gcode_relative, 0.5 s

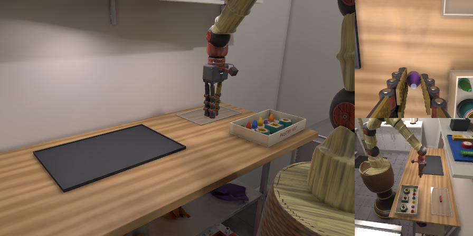R 465 -350 114, 0 1 -100, -34 -94 -1, 22. Base. Camera 136 634 446, 41 -85 -33, -90 -45 2

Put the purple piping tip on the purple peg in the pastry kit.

G91 G1 X-61.9 Y-102.8 Z-0.1 A0.2 B-0.1 C0.0 S12.4
